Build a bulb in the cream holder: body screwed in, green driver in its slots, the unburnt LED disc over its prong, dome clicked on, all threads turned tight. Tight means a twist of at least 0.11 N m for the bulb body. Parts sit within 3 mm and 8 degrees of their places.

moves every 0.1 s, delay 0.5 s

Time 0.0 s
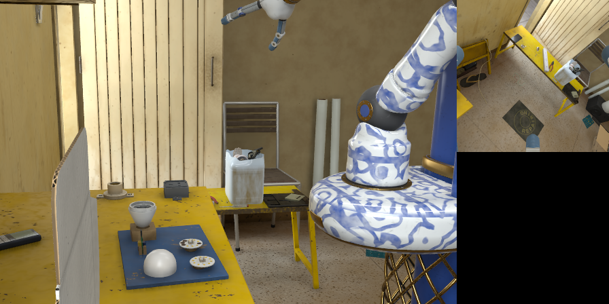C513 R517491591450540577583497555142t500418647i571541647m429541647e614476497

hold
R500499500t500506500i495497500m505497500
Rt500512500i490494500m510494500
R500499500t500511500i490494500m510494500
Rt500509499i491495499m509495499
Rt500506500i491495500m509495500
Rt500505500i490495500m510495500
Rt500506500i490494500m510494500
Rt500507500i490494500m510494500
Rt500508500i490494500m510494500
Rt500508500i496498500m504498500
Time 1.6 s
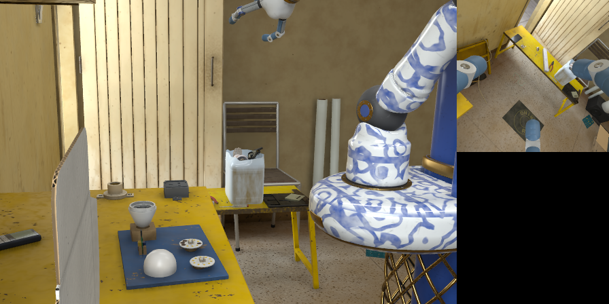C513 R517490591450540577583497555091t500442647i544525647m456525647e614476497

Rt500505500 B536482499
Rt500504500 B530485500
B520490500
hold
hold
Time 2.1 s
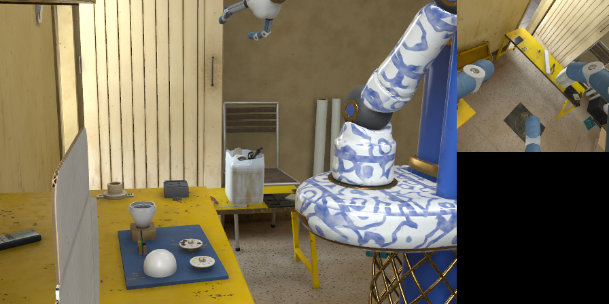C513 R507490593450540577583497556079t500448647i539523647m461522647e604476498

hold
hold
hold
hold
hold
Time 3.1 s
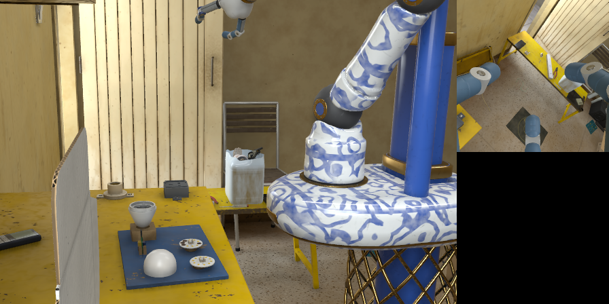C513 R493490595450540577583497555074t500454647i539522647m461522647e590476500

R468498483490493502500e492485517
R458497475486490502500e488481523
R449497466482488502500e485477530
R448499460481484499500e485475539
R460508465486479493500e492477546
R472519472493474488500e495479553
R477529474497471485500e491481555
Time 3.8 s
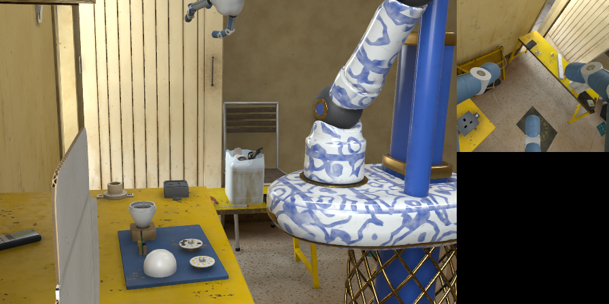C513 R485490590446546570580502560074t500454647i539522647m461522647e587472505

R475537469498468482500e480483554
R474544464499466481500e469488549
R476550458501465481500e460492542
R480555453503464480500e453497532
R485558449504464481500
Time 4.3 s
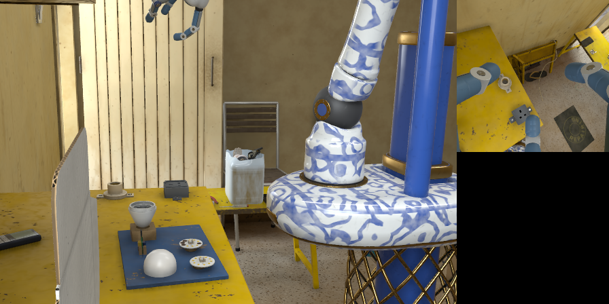C513 R463493572435566537559513580074t500454647i539522647m461522647e581460525

R490559447505465482500
R497559447506466483500e448508499
R502557449507467484500e452511487
R508554452507469485500e458513480
R511548458507473487500e465514479
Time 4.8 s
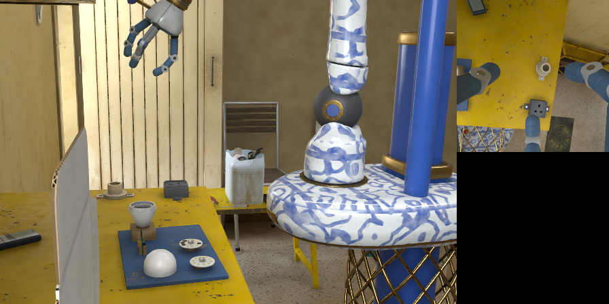C513 R452518550450587502504500600074t500454647i539522647m461522647e563454549

R513542465506476489500e472514478
R512534472505479491500e479513479
R511526479505484493500e485510482
R508519485504489496500e490507486
R505511491502493498500e495504492
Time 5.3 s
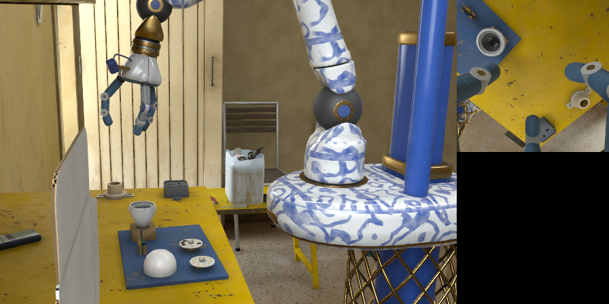C513 R452549523483598493445496583074t500454647i539522647m461522647e537459546

R502504497
hold
hold
hold
R501508500
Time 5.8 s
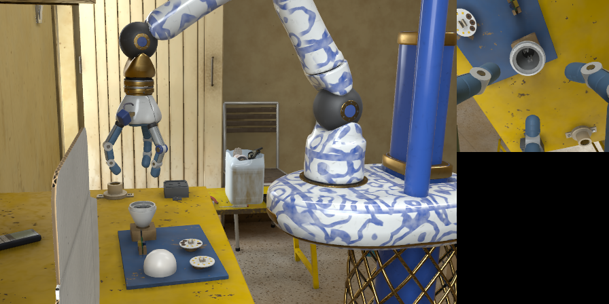C513 R458566509499600500419499559074t500454647i539522647m461522647e526465536

R502517500500500499500
R501524500
R501527500
R501528500
R501526499
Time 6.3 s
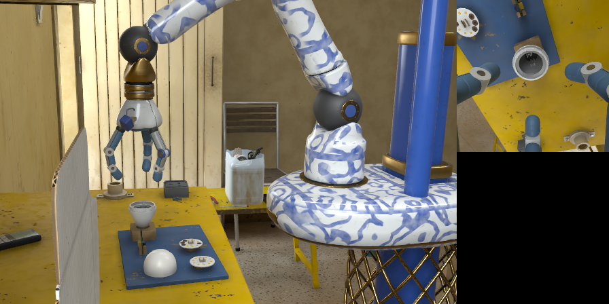C513 R459567509499600500418499557074t500454647i539522647m461522647e525466535

R501521500499500500500
R500514500
R500507500
hold
hold
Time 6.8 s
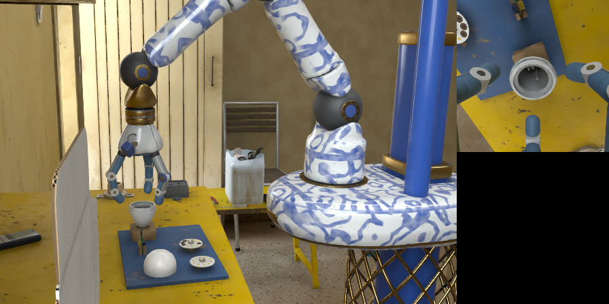C513 R460581509501600500418500557074t500454647i539522647m461522647e520469533

hold
Rt500505500i495498500m505498500
R500499501
Rt500505500i495498500m505497500
Rt500506500i495497500m505497500
Ri495497500m505497500
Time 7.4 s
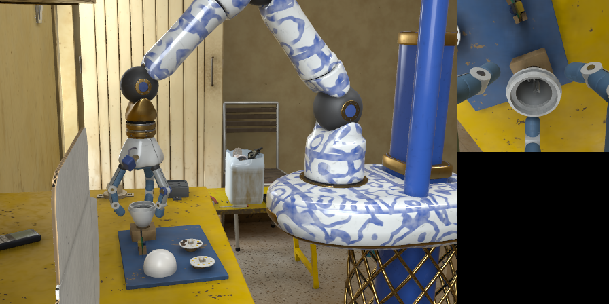C513 R460586508501600500418501557074t500454647i539522647m461522647e517472532

Rt500506500i495497500m505497500
Rt500506500i495497500m505497500
Rt500506500i498499500m502499500
Rt500504499i494496498m506497498
Rt500507497i489493496m511493496
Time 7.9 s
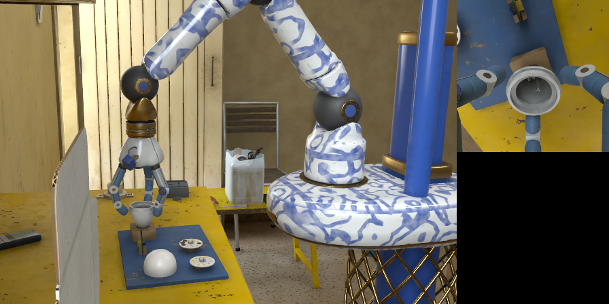C513 R460586509501600500418501557060t500462647i533519647m467519647e518472532

Rt500511496i484490494m516490494
hold
R500500500i486492495m514492495
hold
R500495500
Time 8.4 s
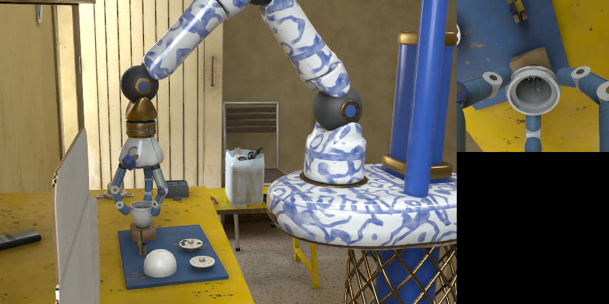C513 R460586509501600500418501557052t500466647i530518647m471518647e518471532

R500487500
R499476502500499501500
R498465505500496503500
R496464513500490507500
R492471522500481512500
R490481530501474515500
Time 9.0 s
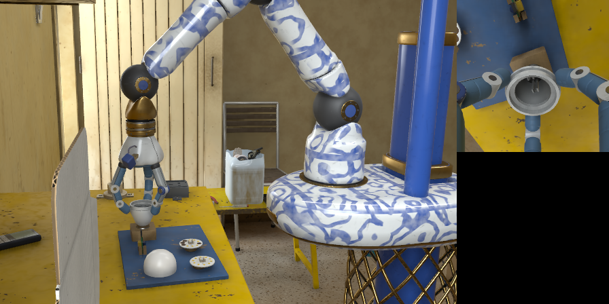C513 R460584509501600500418501557051t500466647i529517646m471517647e518471532

R489489532502472516500
R489494531504472516500
R489496530507471515500
R490496527509470512500
R491497525511470509500
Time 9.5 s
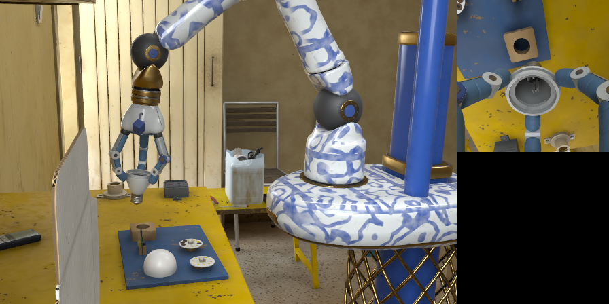C513 R457569515487599498409489539051t500466647i529517646m471517647e528464538

R491498523513470507500
R492499521514470505500
R493500519515470504500
R493500518515470503500
R493500518515470501500
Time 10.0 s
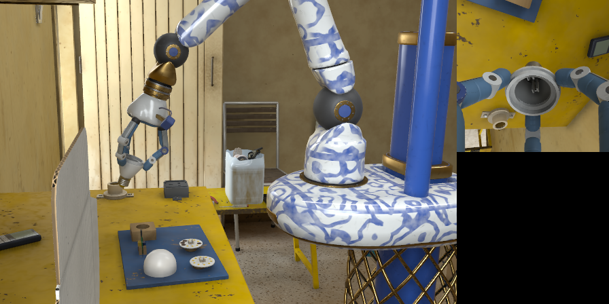C513 R450566531464593494408464486051t500466647i529517646m471517647e536460547

R493500518515471501500
R493500518516471501500
R493500518516470501500
R493500519515470500500
R492500519515470500500
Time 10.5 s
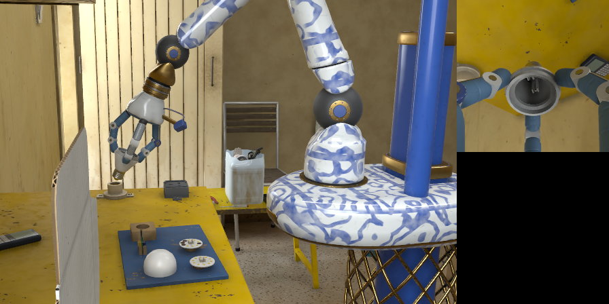C513 R446566541459591496435468431051t500466647i529517646m471517647e536460552

R491500520515471498500m515493495
R491501523514471496500
R489502526513470493500
R488503529511470490500
R486504532509471487500
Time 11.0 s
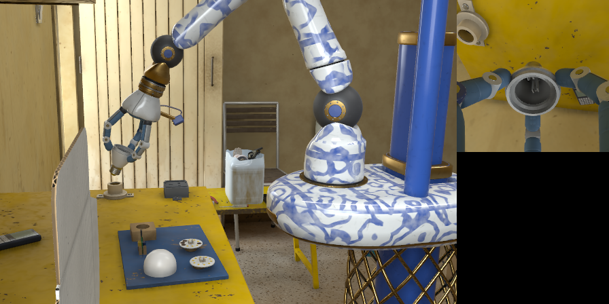C513 R442566551459591499482491402051t500466647i529517646m471517647e533461558

R485505535507472484500
R485506534505474482500
R485506532503477483500
R489507525501481487500
R493510516500488491500
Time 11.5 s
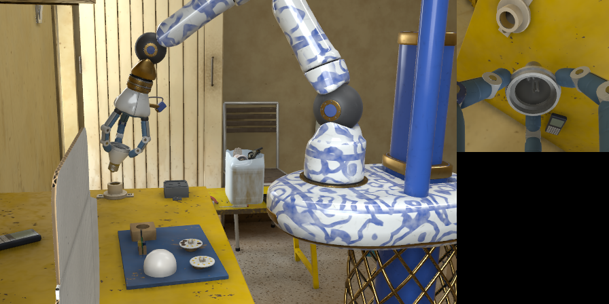C513 R436567564470596501537512408051t500467647i529517646m471517647e526466568

R497509508500494496500
R499505503501498499500
hold
hold
R500500500500500500500
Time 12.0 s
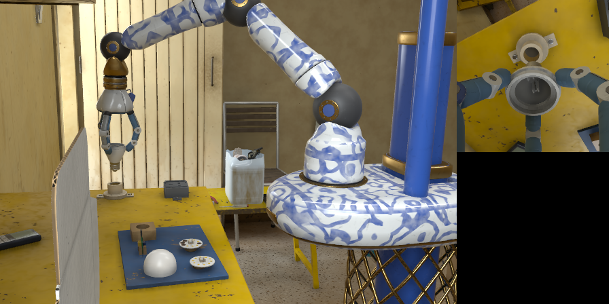C513 R429570580498600499574501432051t500467647i529517646m471517647e509482580

R500504499500498500500
R499510498500496501500
R498515498501495501500
R499516499
R500514499500498500500
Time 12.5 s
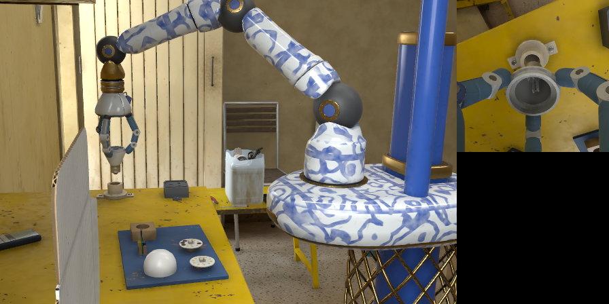C513 R429572581500600500576500435051t500467647i529517646m471517647e506486581

R500511499i485493495m514492495
R500510500
R500509500
R500506500
hold
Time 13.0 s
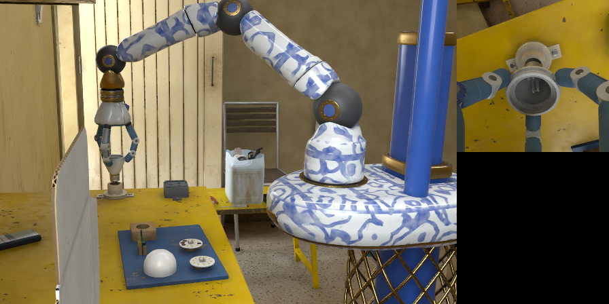C513 R428579581499600501579501439051t500467647i529517646m471517647e505487581

hold
hold
R500501499499504499500
R500501499499523499500
R500501499500543500500
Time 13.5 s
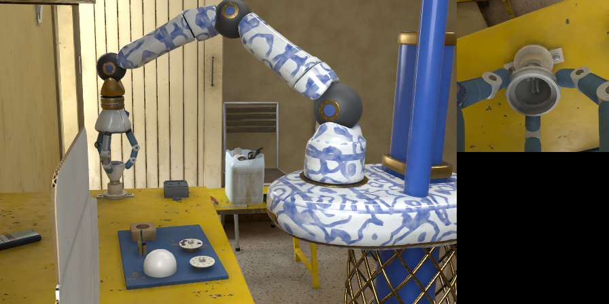C513 R428583581499600500580501440051t500467647i529517646m471517646e504489582

R500501499500554500500
R500501499500556500500
R500501499500557500500
R500501499500557500500
R500501499499556500500
R500501499499556500500
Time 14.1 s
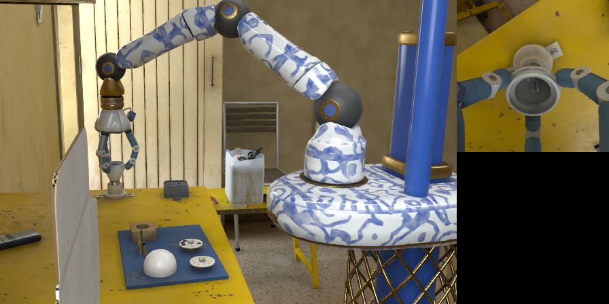C513 R428583581500600500557500418051t500467647i529517646m471517646e503489580

R500501499500556500500
R500501499500556500500
R501501499500557500500
R501501499500557500500
R500501499500557500500
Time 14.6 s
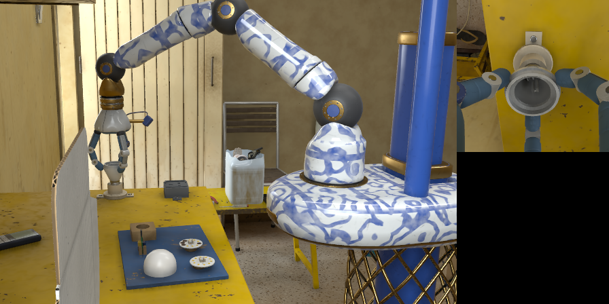C513 R428583581500600500459500409051t500466647i529517646m471516646e502487573

R500501499500556500500i487492496m515493495
R500501499500556500500
R500501499500556500500
R500501499500557500500
R500501499501556500500
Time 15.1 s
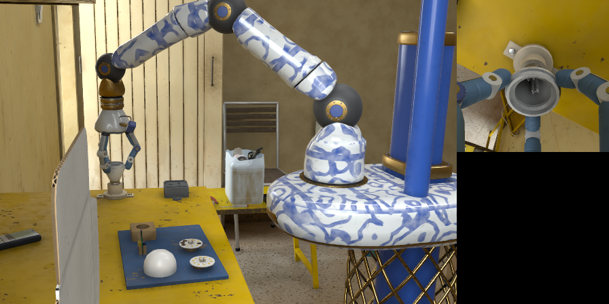C513 R428583581500600500401500487051t500467646i528518646m471517646e500486566

R500501499501556501500
R500501499501557501500
R500501499500557500500
R500501499500556500500
R501501499500556500500
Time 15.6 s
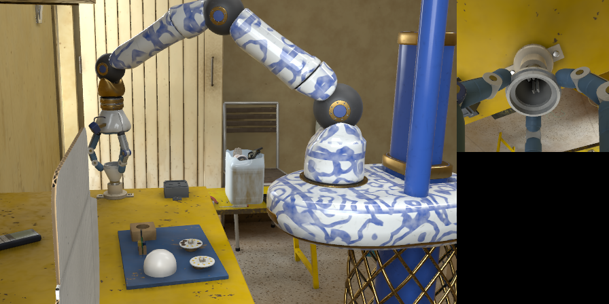C513 R428583581501600499437501578051t500467646i529518646m471518646e498487559

R501501499500556500500
R500501499500557500500
R501501499501555500500
R501501499501546500500
R501500499500535500500
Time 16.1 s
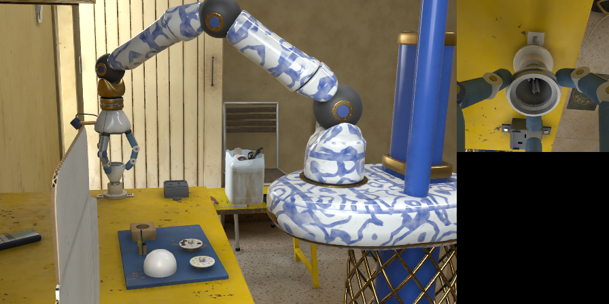C513 R428583581500600500534500594051t500467646i529518647m471518646e497489552

R501500499500520500500i484493495m513491496
hold
hold
hold
Rt500506499i492496498m507496498
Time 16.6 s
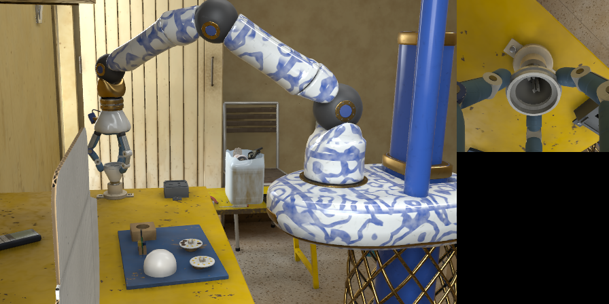C513 R428583581500600500597500525051t500467646i530517647m472518646e495492545

Rt500501500i500499500m501500500
Rt500499500i501500500m499501500
Rt500499500i501501500m499501500
Rt500498500i501501500m498501500
Rt500498500i502502500m497501500
Rt500494500i505504500m494503500
R500500500i504503500
Rt500497500i502502500
hold
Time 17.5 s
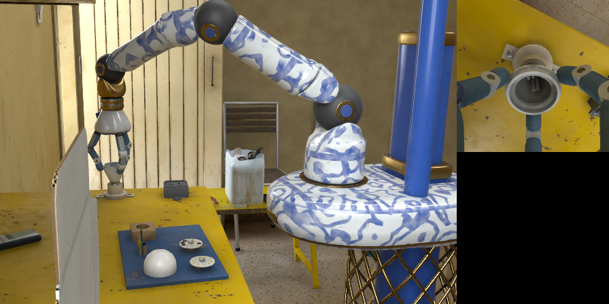C513 R429583581500600500600500508055t500464647i532518647m471518647e495492544

R500500500500488500500m499500500
R500500500499467500500
R500500500499452499500
R500499501500447499500
R500499500500446500500
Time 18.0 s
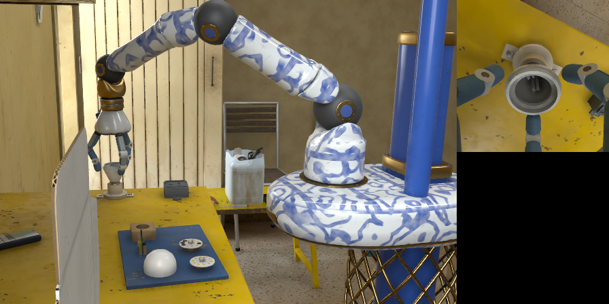C513 R429584580500600500600500508066t500459647i536521647m465521647e495492544

R500500500499446500500
R500500500499446500500
R500500501500446500500
R500499500500447500500
R500500500500447500500
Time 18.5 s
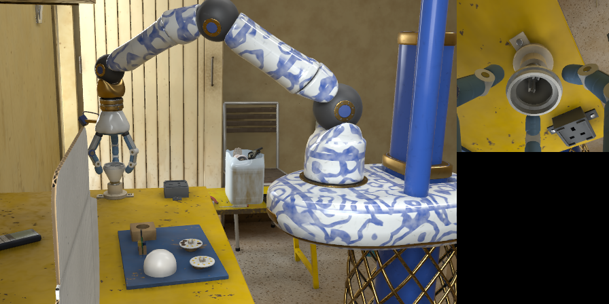C513 R428584580501600500571499571067t500459647i536521647m465521647e496490548

R500500500499446500500
R500500500499446499500
R500499500500446499500
R500500500500446500500
R500500500500447500500
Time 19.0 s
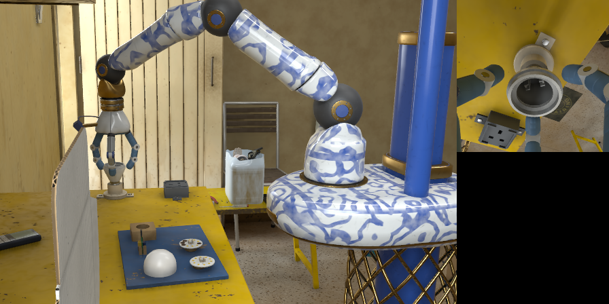C513 R428584580500600500479500598067t500459647i536521647m465521647e498488555

R500500501500446500500
R500500500499446499500
R500500500499446499500
R500500500500447500500
R500500500500447500500
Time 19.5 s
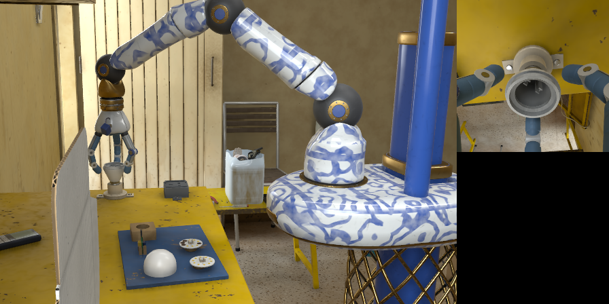C513 R428584580500600500407500536067t500459647i536521647m465521647e499487561

R501500500500446500500
R500500501500446500500
R500500500500446500500
R500500500500446499500
R500500500500446499500e503505517
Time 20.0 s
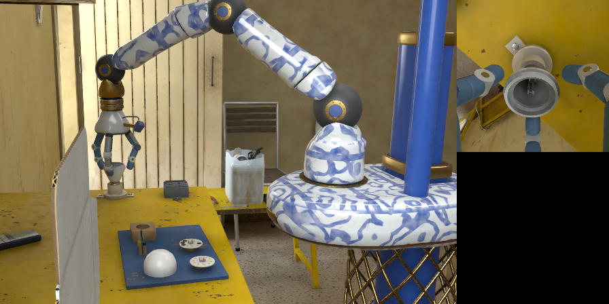C513 R428584580500600500419500442067t500459647i536521647m465521647e501487568

R500499500499446500500
R500500500499452500500
R500500500500461500500
R500500500500475500500
R501500500500488500500
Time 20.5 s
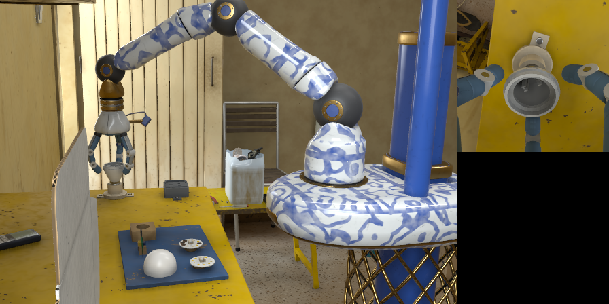C513 R428584581501600500505500400067t500459647i536521647m465521647e502488575

hold
hold
hold
Rt500506500i495497500m504497500
hold
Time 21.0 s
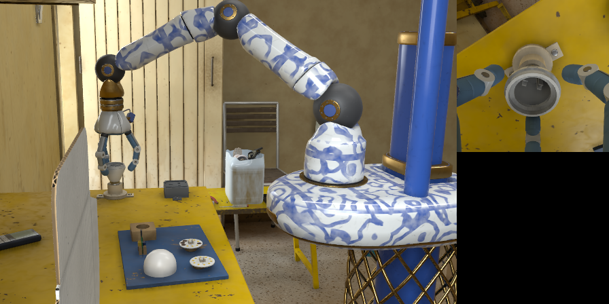C513 R429584581501600500567499426067t500459647i536521647m464521647e503490581

Rt500506500i495497500m504497500
Rt500506500i495497500m505498500
Rt500501500i495497500m505498500
Ri495497499m505498500
Rt500505498m503498499
Rt500511497i491495497m508495497
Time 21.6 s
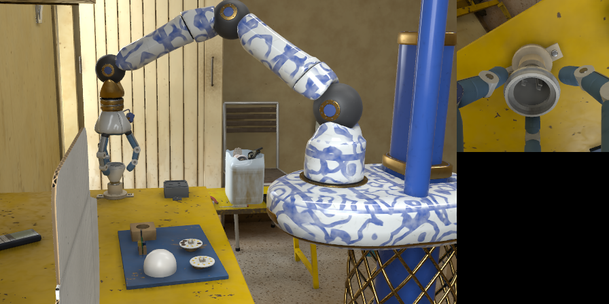C513 R429584580501600500568499427058t500464647i532519647m468518647e503490582

Rt500515496i486492495m513493495
R500499500i485491494m514492495
R500499500500512500500
R500499499500533500500
R500498499500548501500
R500498499500553501500
R500498500500554500500
R500499500500554500500
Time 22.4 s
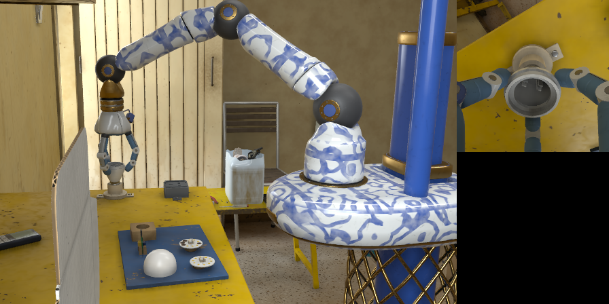C513 R429584581501600500568499427051t500466647i528517647m471517646e503490582

R501498500501554500500
R501498499501554500500
R500498499500554500500
R501498499500554500500
R501498499500554500500
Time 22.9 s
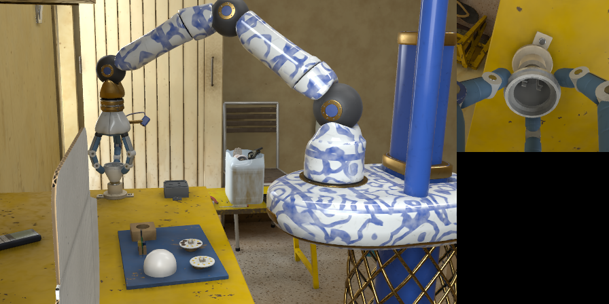C513 R428584581500600499494499400050t500466647i528516647m472517646e502488576

R501498499500554500500
R501498499500554500500
R501498499500554500500
R500498499500554500500
R501498499500554500500t500512496i487490495m514490495
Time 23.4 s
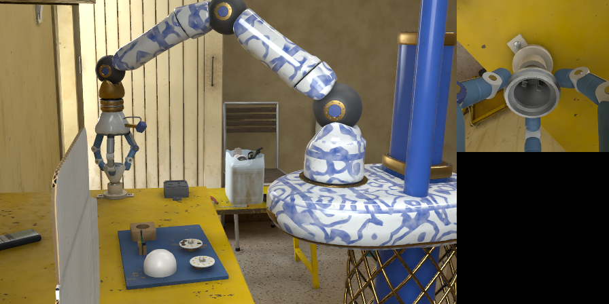C513 R428584581500600500413500451050t500466647i528517646m471517646e501487569

R501498499501554500500
R501498499501554500500
R501498499500554500500
R501498499500554500500
R501498499500554500500
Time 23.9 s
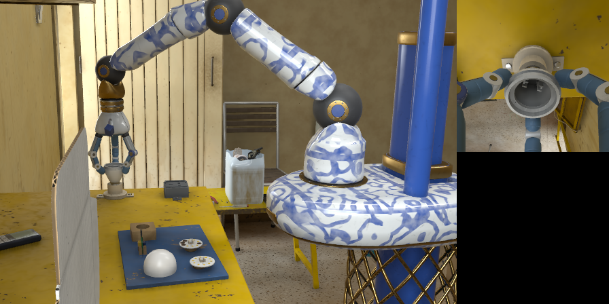C513 R428584581500600499411501546050t500467647i528517646m471517647e499487562

R501498499501553500500
R501498499501554500500
R501498499500554501500
R501498499500554501500
R501498499500554500500
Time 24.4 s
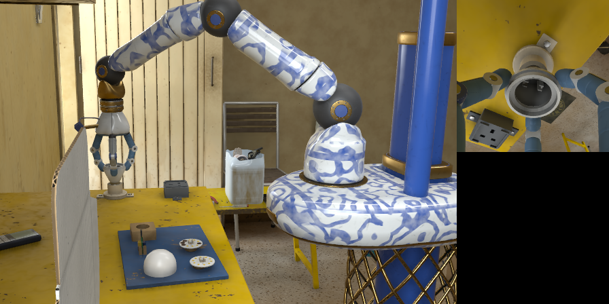C513 R428584581501600499490501600050t500467647i528517647m471517647e497488555

R500498498501548500500
R500498498501539500500
R501498499500526500500
Ri484492495m511489495
hold
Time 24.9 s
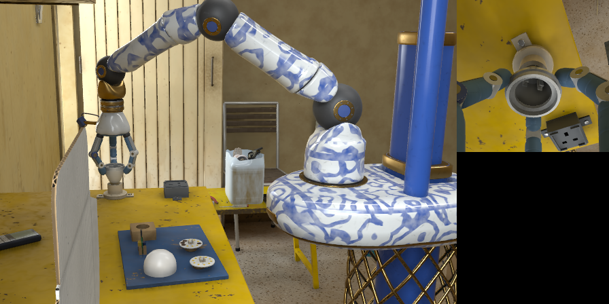C513 R428585581500600499578500563050t500467647i529517647m472517647e496490548

R501498499500500500500
hold
hold
Rt500506499i492496498m506495498
Rt500501500i500500501m501500500
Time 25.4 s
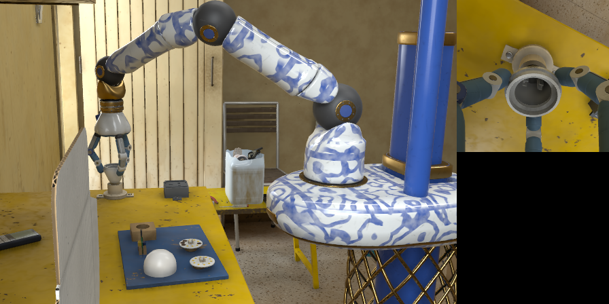C513 R428585581500600500600500508050t500467647i530516647m472517647e494493544

Rt500499500i501500500m499500500
Rt500499500i501501500m498501500
Rt500498500i501501499m498501500
Rt500498499i501501499m497501500
R500500500t500493499i505503499m494503500
Rt500495500i504503500
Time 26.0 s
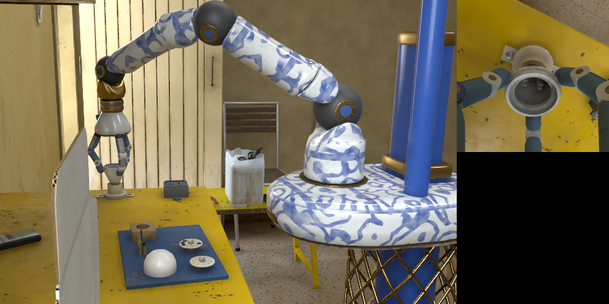C513 R428585581500600500600500507052t500466647i530517648m472517647e495493544

Rt500497500i502502500
hold
R500500500500488500500
R500500500500468500500
R500499501500454500500
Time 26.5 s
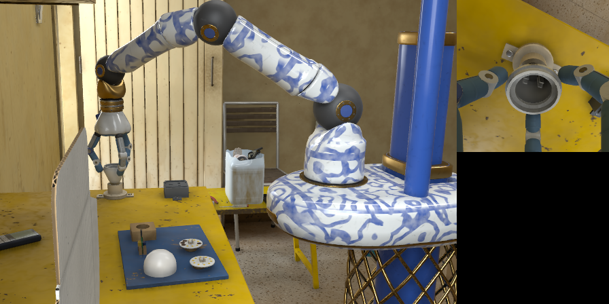C513 R428584580500600500600500508060t500461647i534519647m468519647e495492544

R501499500500448500500
R500499500499447500500
R500499500499448499500
R500500501500448499500
R500500500500448500500
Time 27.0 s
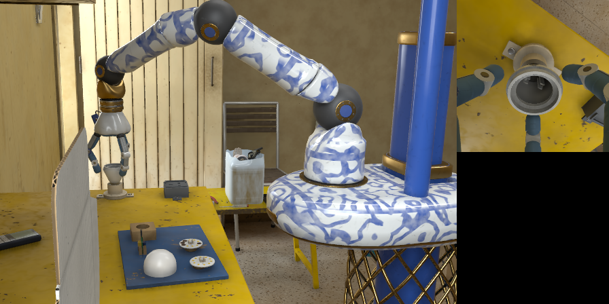C513 R428584580500600500596500529067t500458647i536521647m465521647e495492546

R500499500499448500500
R500499500499447500500
R500500501500447500500
R500500500500448500500
R500499500500448500500
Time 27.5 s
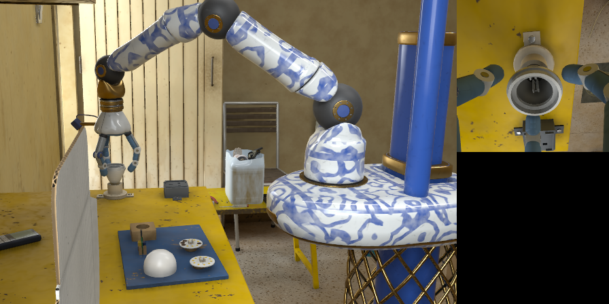C513 R428584580501600500531500595067t500458647i536521647m465521647e497489552

R500499500499448499500
R500499500499448499500
R500500500500448500500
R500500500500448500500
R501500500500448500500
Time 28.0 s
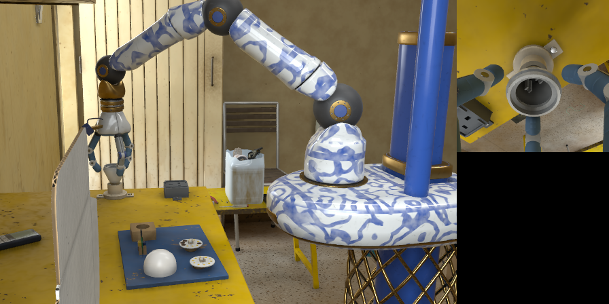C513 R428584580500600500440500580067t500458647i536521647m465521647e498487559

R500500501500448500500
R500499500500448500500
R500499500500448499500
R500500500500447499500
R500500500499448500500
